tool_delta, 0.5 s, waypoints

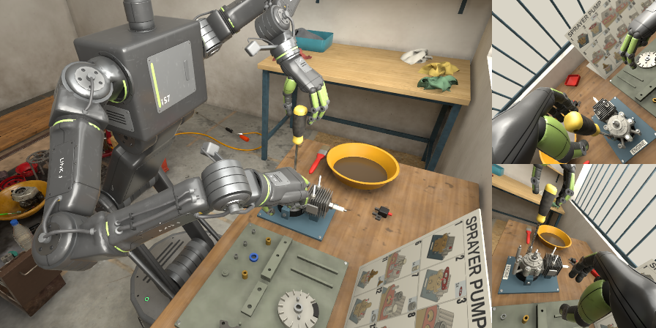R 69 463 484, 14 95 30, 83 -27 49, 46, tips 15 16 124, 23 77 125, 6 77 125, -10 40 66, -21 39 59. L 128 373 701, -1 100 1, -78 -1 62, 47, tips 15 -16 124, 22 -78 125, 4 -78 125, -12 -78 121, -27 -80 109. Base. Camera 1476, -1 60 80, 100 2 0

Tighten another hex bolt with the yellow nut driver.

R499499500500501500500t500500500i499500500m500500500r500500500l500500499 L504499499500500419501t501500500i500499500m499499500r500500500l499500501 B500500500
